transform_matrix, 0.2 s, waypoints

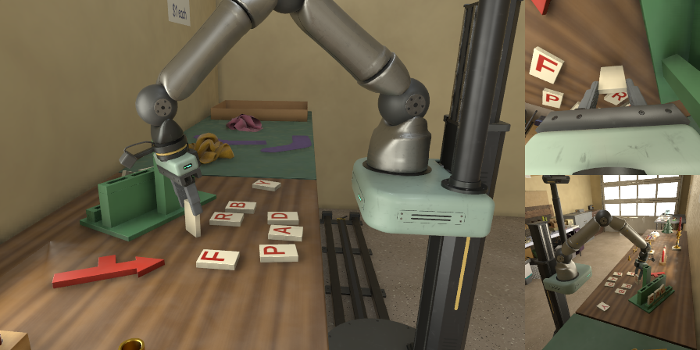R 511 218 67, -19 -18 -97, 68 -73 0, 49. Base. Camera 275 971 374, 10 -95 -30, -99 -11 0
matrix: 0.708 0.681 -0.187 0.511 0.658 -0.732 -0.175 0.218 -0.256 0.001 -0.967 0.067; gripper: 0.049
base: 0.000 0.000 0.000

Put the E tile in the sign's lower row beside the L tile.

matrix: 0.708 0.681 -0.187 0.513 0.658 -0.732 -0.175 0.219 -0.256 0.001 -0.967 0.079; gripper: 0.039
